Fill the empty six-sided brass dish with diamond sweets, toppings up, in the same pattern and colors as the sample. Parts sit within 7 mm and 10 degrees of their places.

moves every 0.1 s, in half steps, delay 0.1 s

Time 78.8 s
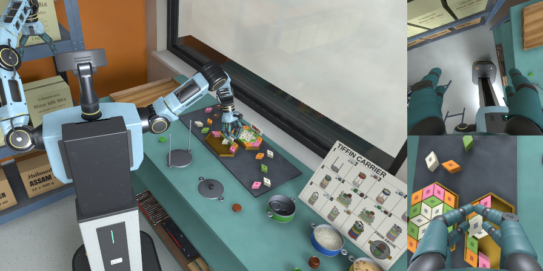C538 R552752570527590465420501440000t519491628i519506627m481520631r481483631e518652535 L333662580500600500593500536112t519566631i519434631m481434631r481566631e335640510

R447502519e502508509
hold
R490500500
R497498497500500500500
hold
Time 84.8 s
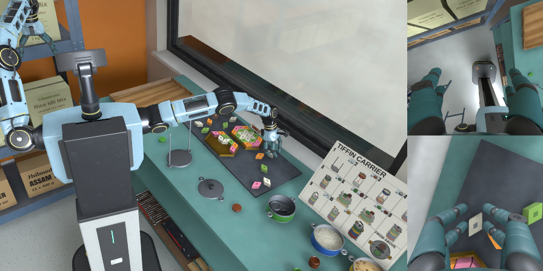C538 R605762555529594481445500417025t519479631i519521631m481521631r481478631e531676528 L333662580500600500593500536112t519566631i519434631m481434631r481566631e334640510

hold
Ri500497501m500502501r500498501
Rt500504500i500496500
Rt500502499i500497499m500495498r500505498
Rt500505498i500492497m500488497r500512497
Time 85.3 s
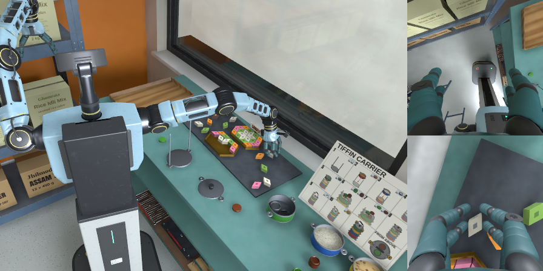C538 R605762555529594481445500416013t519486631i519515631m481521631r481479631e531676528 L333662580500600500593500536112t519566631i519434631m481434631r481566631e334640510

R498490498t500507497i500489495m500484495r500516495
R498478498500498500500i500490496
R496464499500490500500i500494498
R490456500500480500500
R466460505500474500500t500499501i500502501m500490497r500510497
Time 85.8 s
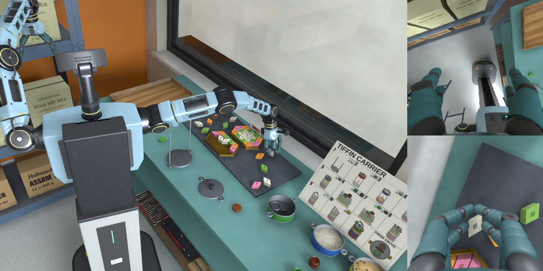C538 R605759555529594482447500415000t519492628i519505627m481519631r481481631e531675528 L333662580500600500593500536112t519566631i519434631m481434631r481566631e334640510

R438470511502472500500t500496502i500506503m500494499r500506499
R406478519502470500500i500506502e475424466
R385482522502466500500t500500499i500500499m500489497r500511497
R372486524500464502500t500504498i500494497m500485495r500515495
R368488525500462502500
